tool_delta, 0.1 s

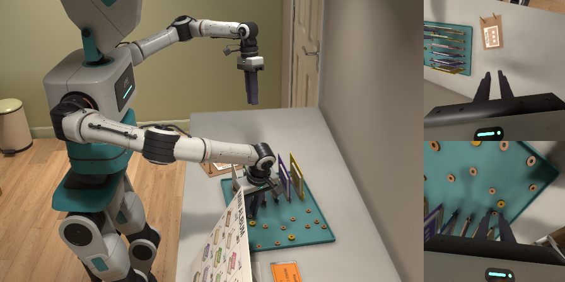R 66 918 1173, -14 95 26, -89 0 -45, 24. L 112 725 1595, 4 97 -22, -40 22 89, 22. Base. Camera 1761, -3 49 87, 100 6 0

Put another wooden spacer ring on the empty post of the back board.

R501499501500500500500 L500500500 B500500500
